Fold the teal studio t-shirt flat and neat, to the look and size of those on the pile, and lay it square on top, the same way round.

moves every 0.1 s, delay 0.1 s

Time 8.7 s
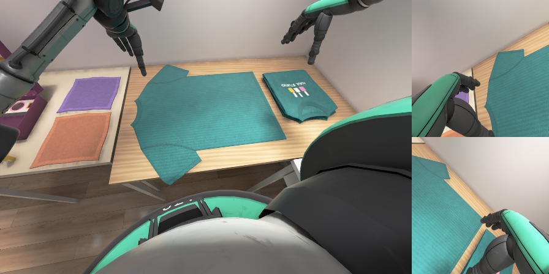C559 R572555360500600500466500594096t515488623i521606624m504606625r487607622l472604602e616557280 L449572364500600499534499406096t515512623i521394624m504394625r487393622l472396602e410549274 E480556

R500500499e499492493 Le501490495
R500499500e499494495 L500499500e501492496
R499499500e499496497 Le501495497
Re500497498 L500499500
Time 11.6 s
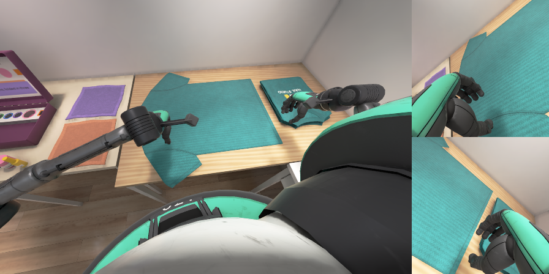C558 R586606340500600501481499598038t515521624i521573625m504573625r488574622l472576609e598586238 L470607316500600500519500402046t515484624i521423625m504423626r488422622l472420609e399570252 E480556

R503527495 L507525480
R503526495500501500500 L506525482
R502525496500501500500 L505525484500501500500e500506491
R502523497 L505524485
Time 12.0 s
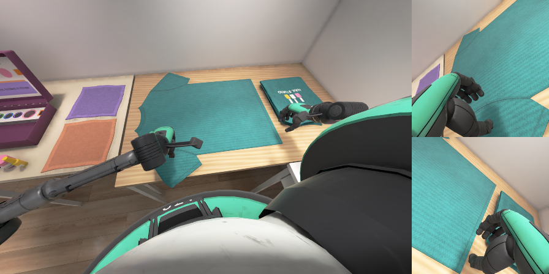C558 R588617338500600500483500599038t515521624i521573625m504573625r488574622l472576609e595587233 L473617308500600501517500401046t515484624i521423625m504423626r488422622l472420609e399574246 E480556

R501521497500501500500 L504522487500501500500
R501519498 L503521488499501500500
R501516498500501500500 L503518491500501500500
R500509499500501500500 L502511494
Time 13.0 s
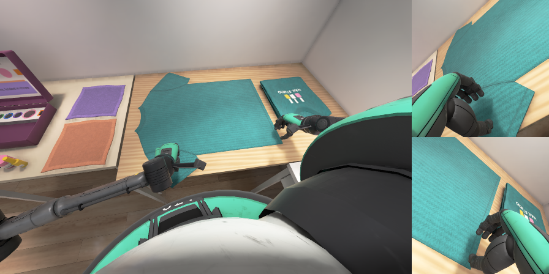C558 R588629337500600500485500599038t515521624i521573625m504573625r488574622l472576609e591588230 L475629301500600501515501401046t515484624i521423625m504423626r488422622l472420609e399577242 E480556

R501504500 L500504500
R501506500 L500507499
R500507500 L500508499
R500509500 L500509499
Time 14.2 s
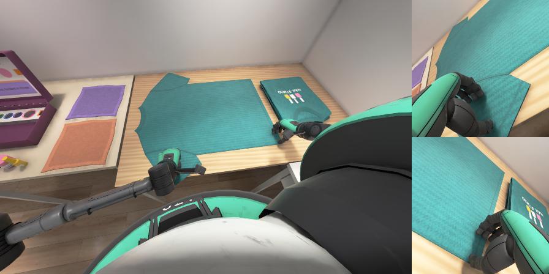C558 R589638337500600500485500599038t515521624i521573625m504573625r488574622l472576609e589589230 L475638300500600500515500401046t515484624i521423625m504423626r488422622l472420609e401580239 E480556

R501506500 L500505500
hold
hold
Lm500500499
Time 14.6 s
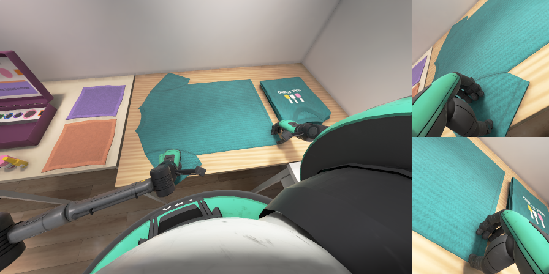C558 R589640337500600501485499599037t515521624i521573625m504573625r488574622l472576609e589590230 L475640300500600501515501401046t515484624i521423625m504423626r488422622l472420609e401580240 E480556

hold
Rt499499500
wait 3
Rm500501501
Rt500501500i500499500m500499500r500497500l500498500 Lt500498500i500502500m500501500r500502500l500502500
R501503500500500500500t500504500i500496500m500496500r500495500l500495500 L500502501t500495500i500505500m500504500r500505500l500505500
R501502501501500500500m500495500r500495500 L500502502501500501500
R500502502t500504500i500496500r500495500l500495500 L499501503i500505500m500504500r500505500l500505500
R500502503t500504500i500496500m500496500r500495500l500495500 L499502503501500500500t500496500i500505500m500504501r500505500l500505500
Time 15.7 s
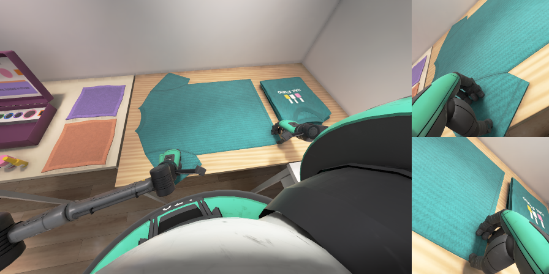C558 R589640337500600502485498599033t515522624i521570625m504570625r488570622l472572609e589590230 L475640300500600501515501401041t515482624i521426625m504426625r488426622l472424609e401580240 E480556

R500502503t500504500i500496500m500495500r500495500l500495500 L499502504t500496500i500505500m500504501r500505500l500505500
R500502503t500504500i500496500r500495500l500495500 L499502503t500496500i500505500m500504500r500505500l500505500
R500502503t500505500i500496500m500496500r500495500l500495500 L499502503t501495500i500505500m500506500r500505500l500505500
R500502503t500505500i500496500m500495500r500495500l500494500 L499502503t501495500i500505500m500506500r500505500l500505500
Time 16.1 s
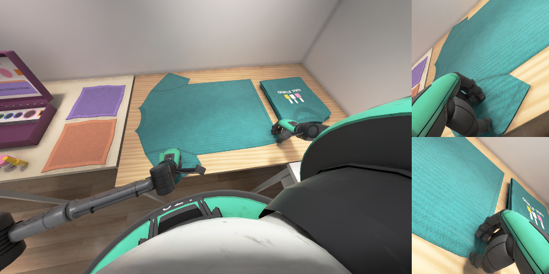C558 R589640339500600502485498599026t515525624i521566625m504565625r488564622l472567609e589590231 L475640302500600502515502401034t514480624i521432625m504430626r488432622l472430609e401580240 E480556

R500502503t500505500i500496500r500495500l500494500 L499502504t501495500i500505500m500505500r500505500l500505500
R500502503t500505500i500495500m500495500r500495500l500494500 L499502504t500494500i500506500m500506500r500505500l500505500
R500502503t500505500i500495500m500495500r500494500l501494500 L499502504t500494500i500506500m500506500r500505500l500505500
R500502503t500506500i500495500m500495500r500494500l501494500 L499502504t500494500i500506500m500505500r500505500l500505500
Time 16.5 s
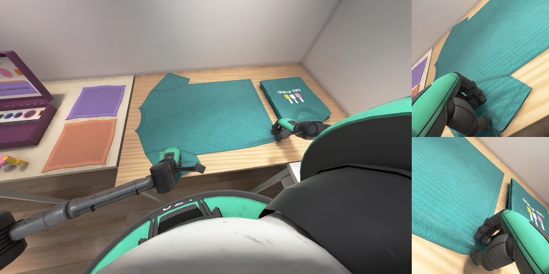C558 R589640340500600502485498599016t515530625i521561625m504561625r488558622l472559609e589590232 L475640303500600502515501401024t515476625i521438626m504437625r488438622l472436609e401580241 E480556

Rt500506500i500495500m500495500r500494500l500494500 L499502503t500494500i500506500m500506500r500505500l500505500
R500502501t499506500i500495500m500495500r500494500l500494500 L499502503t500494500i500506500m500506500r500505500l500505500
Rt499506500i500495500m500495500r500495500l500495500 L499502503t500493500i500507500m500506500r500505500l500506500
Rt500507500i500494500m500495500 L499502503t501493499i500507499m500506499r500505500l501506500
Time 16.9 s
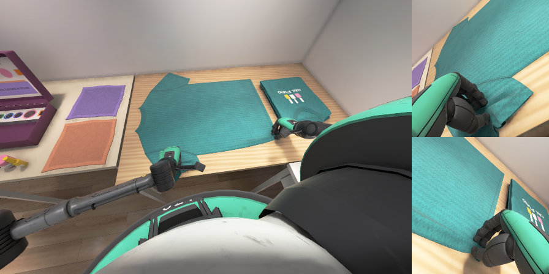C558 R589640341500600502485498599005t515535625i521556626m504555625r487550622l472552610e589590233 L475640304500600502515502401012t514470625i521444626m504443626r488444622l472442609e401580241 E480556

Rt500508499i500494499m500494499 L499502502t501493499i500507498m500506499r500506500l501506500
Rt500506499i500493498m500494499 Lt500493499m500506499r500506500l501505500
Rt500511497m500497499 Lt500494500m500505500
Rt502523491i498488495m500494496 Lt500494498m500501499
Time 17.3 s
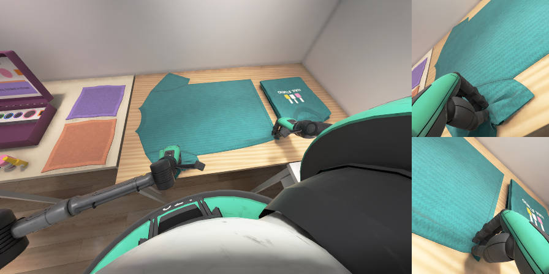C558 R589640341500600502485498599001t515536626i522553626m504552626r488547622l472549609e589590233 L474640305500600502515502401000t515465625i521451625m504450625r488451622l473449609e401580242 E480556

Rt503535484i497482492m501491495 Lt502481493i499510496m500505497
Rt504538481i498480490m501490494 Lt503470486i498516493m501508495
Ri497480491 Lt504467484i497519491m501510495
R500503500
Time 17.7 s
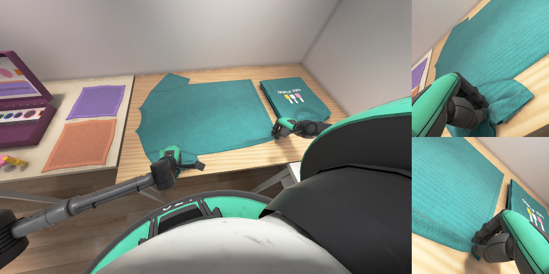C558 R589640341500600502485498599000t516538626i523552626m504552626r488547622l472549609e589590233 L474640305500600502515502401000t515462624i522451625m504451625r488453622l473451609e401580241 E480556

hold
hold
R500499500499500500500 L499495501499500500500m502511495
R500495500497500500500 L499488501498500500500
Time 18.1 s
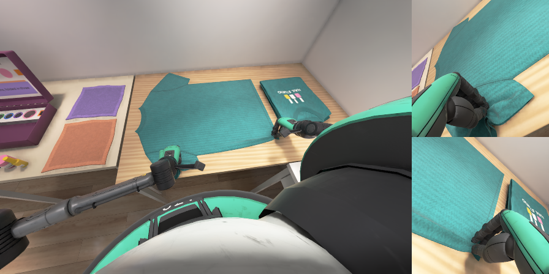C558 R589640341500600502485498599000t516538626i523552626m504552626r488547622l472549609e589591233 L474640305500600502515502401000t514459623i522453625m503450626r488453622l473451609e401580242 E480556

R500492501497500500500 L499483503497500500500t506475487
R500490502497500499500 L499480504t506476488
R500490502 L500478505499500500500
R499489503498500500500 L499477506499500500500e498491509
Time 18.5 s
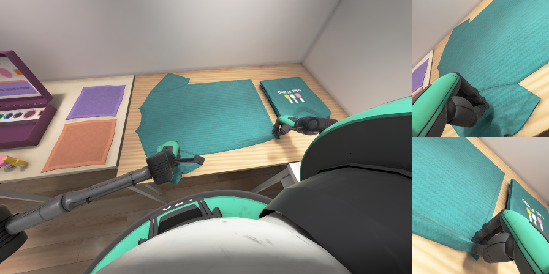C558 R589637341500600498485502599000t516538626i523552626m504552626r488547622l472549609e591590234 L474633305500600499515499401000t512453621i522453624m502453625r488453622l473451609e401578243 E480556

R499489505498500500500 L499476510498500500500t504491497i498506497m502501498r500496500l500498500e498490512
R500488507497500499500 L498476513498500500500i498505497l500496500
R499490507497500499500 L498477516498500499500t504492497i499505497m502501498
R499489508498500500500 L498477518t505482491i498513494m501505497
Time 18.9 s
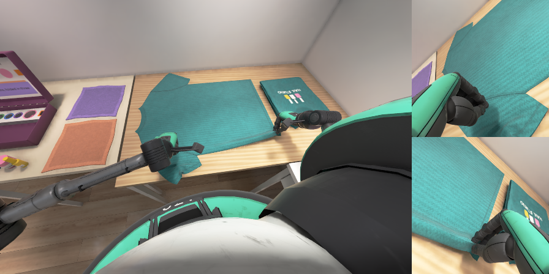C558 R589632343501600494485506599000t516538626i523552626m504552626r488547622l472549609e593590238 L473624310500600497515497401000t513453622i521450625m504451625r488450622l473449609e400575247 E480556

R498491509498500500500 L497479520498500500500t503491495i499509496m500503498
R499491510497500500500 L497481521498500500500t502500499i501504499m500501499
R498492511497500500500 L497484522t502505501i504502500m500499500
R499493511498500500500 L497486522499500500500
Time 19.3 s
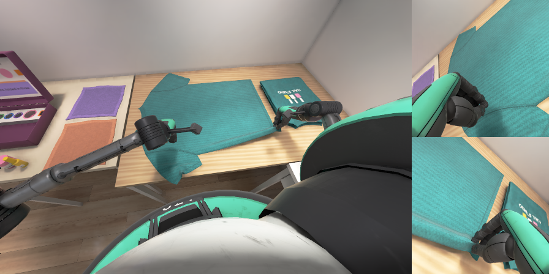C558 R588628347501600491485509599000t516538626i523552626m504552626r488547622l472549609e595590244 L472615318501600494515494401000t513454621i522449626m503450625r488449622l473447609e401572252 E480556

R499495510498500499500 L496488522499500500500
R499495509 L497490521499500500500e503491513
R499496508498500500500 L497493518499500500500t501502500
R499497508 L498494516499500500500
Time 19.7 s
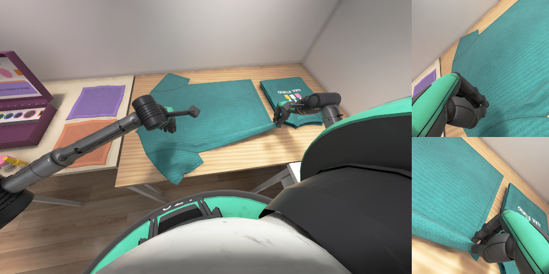C558 R587626351502599488486512598000t516538626i523552626m504552626r488547622l472549609e596589250 L471611327501600492515492401000t513457622i522450626m503449625r488449622l473447609e403569257 E480556

L498496510
hold
Lm500501500
hold
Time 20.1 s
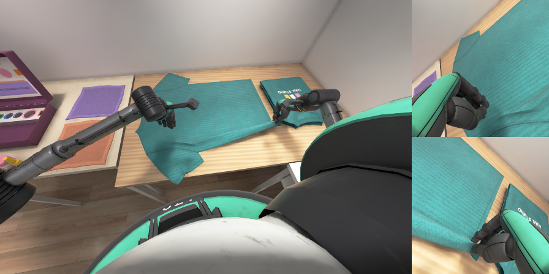C558 R587626352501599487485513598000t516538626i523552626m504552626r488547622l472549609e597589253 L470610330501600491515491401000t513458622i522450626m503449625r488449622l473447609e404567260 E480556

R500500500
Lt501499501
hold
L501502496t501506502i500494502m500494501r499493501l498494502
L502504491501500500500t501523503i500477503m499477502r499482502l497478503
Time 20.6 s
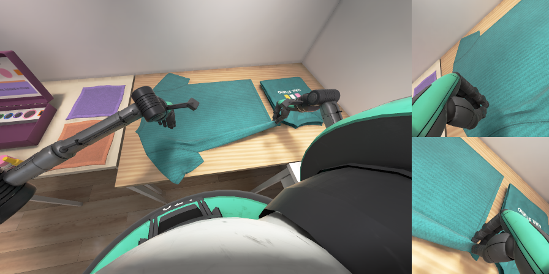C558 R587626352501599487485513598000t516538626i523552626m504552626r488547622l472549609e597589253 L470610330501600492515492401000t513458623i522450626m503450626r488449622l473447609e404567260 E480556

L502506486t501535502i500465501m500463501r499464500l498469501
L502506485502500500500t500533500i500469500m501471500r501471499l500473498
L503508484i499483497m501485498
L503509483502500500500t501509499i499490497m501492498r501491499l503491497
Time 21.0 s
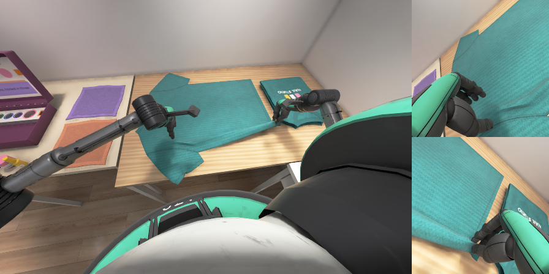C558 R587626352501599487485513598000t516538626i523552626m504552626r488547622l472549609e597589253 L471612326501600493515493401054t514488625i522420629m503418627r487418623l470418611e403569257 E480556

L503510482502500500500
L503511482502500501500l501493498
L503511482502500501500l499495498
L503512483502500500500
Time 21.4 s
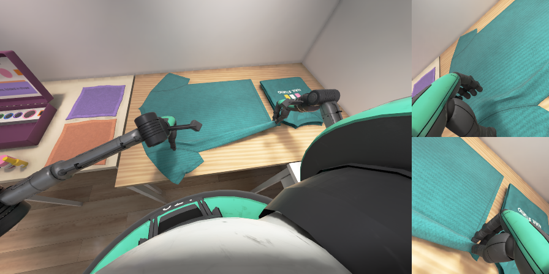C558 R587626352501599487485513598000t516538626i523552626m504552626r488547622l472549609e597589253 L472616319501600496515496401072t515497624i521410626m504410625r488410622l473411609e401572253 E480556

L503513484502500500500
L503514484502500500500
L502514485502500501500e498503492
L502515487503500501500
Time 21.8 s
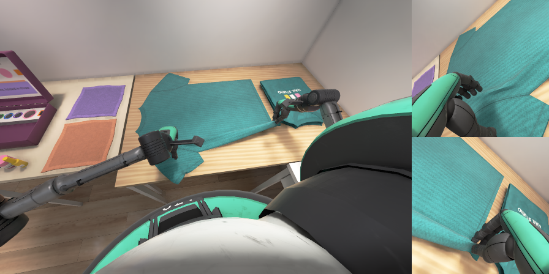C558 R587626352501599487485513598000t516538626i523552626m504552626r488547622l472549609e597589253 L474621312500600499515499401072t515497624i521410626m504410625r488410622l473411609e400574248 E480556

L502515489502500500500
L502517489
L501518490
L501518491
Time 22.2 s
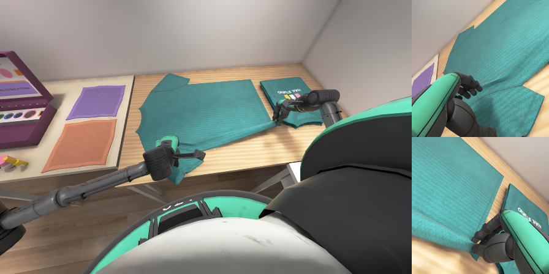C558 R587626352501599487485513598000t516538626i523552626m504552626r488547622l472549609e597589253 L474628307500600502515502401072t515497624i521410626m504410625r488410622l473411609e400576245 E480556

L501517493
L500515496
L500513498
L500510500
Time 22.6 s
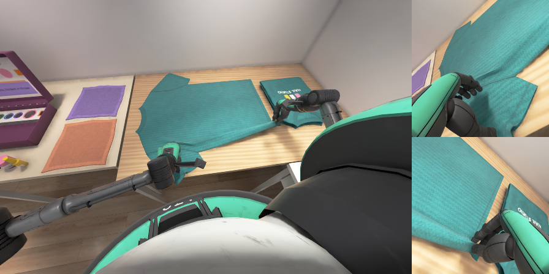C558 R587626352501599487485513598000t516538626i523552626m504552626r488547622l472549609e597589253 L475635304500600502515502401072t515497624i521410626m504410625r488410622l473411609e401579242 E480556

L500509500
L500508500e500500502
L500507500
L500505500
